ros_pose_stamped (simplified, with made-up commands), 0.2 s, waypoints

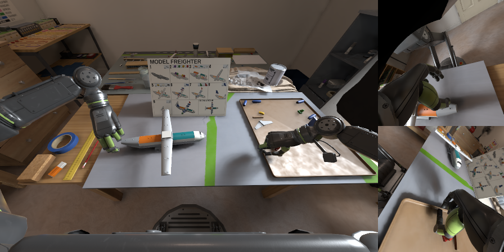R 373 -353 25, 0 0 -100, 27 96 0, 13, tips 17 27 106, 17 67 107, 6 45 62, -10 43 56, -22 42 51. L 363 285 136, -1 1 -100, 90 43 0, 55, tips 15 -11 124, 23 -82 125, 6 -82 125, -10 -41 66, -22 -39 60. Base. Head 0 49. Camera 99 -1 535, 65 0 -76, 0 -100 0
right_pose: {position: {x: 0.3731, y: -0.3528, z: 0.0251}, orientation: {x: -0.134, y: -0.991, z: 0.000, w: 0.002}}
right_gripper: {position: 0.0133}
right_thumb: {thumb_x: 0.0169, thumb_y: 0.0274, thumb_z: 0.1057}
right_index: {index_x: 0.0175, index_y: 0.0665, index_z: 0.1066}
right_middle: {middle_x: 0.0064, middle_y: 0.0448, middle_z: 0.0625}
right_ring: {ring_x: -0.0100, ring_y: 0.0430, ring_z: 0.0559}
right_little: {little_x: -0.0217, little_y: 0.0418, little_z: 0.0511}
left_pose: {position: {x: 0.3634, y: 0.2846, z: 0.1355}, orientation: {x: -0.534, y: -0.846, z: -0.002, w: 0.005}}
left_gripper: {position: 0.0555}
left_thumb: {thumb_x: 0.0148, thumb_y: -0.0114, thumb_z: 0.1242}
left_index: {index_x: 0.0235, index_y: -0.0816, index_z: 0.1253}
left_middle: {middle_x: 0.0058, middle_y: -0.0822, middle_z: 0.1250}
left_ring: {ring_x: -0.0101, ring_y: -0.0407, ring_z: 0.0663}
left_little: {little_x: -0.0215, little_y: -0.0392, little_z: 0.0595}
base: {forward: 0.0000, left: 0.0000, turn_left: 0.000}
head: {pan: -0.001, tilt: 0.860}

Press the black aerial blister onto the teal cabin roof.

right_pose: {position: {x: 0.3724, y: -0.3524, z: 0.0466}, orientation: {x: -0.135, y: -0.991, z: 0.000, w: 0.002}}
right_gripper: {position: 0.0071}
right_thumb: {thumb_x: 0.0181, thumb_y: 0.0321, thumb_z: 0.1041}
right_index: {index_x: 0.0179, index_y: 0.0626, index_z: 0.1054}
right_middle: {middle_x: 0.0064, middle_y: 0.0449, middle_z: 0.0624}
right_ring: {ring_x: -0.0100, ring_y: 0.0427, ring_z: 0.0558}
right_little: {little_x: -0.0212, little_y: 0.0414, little_z: 0.0514}
left_pose: {position: {x: 0.3634, y: 0.2847, z: 0.1355}, orientation: {x: -0.534, y: -0.845, z: -0.002, w: 0.004}}
left_gripper: {position: 0.0558}
left_thumb: {thumb_x: 0.0148, thumb_y: -0.0107, thumb_z: 0.1242}
left_index: {index_x: 0.0235, index_y: -0.0814, index_z: 0.1253}
left_middle: {middle_x: 0.0058, middle_y: -0.0830, middle_z: 0.1249}
left_ring: {ring_x: -0.0101, ring_y: -0.0407, ring_z: 0.0665}
left_little: {little_x: -0.0209, little_y: -0.0393, little_z: 0.0587}
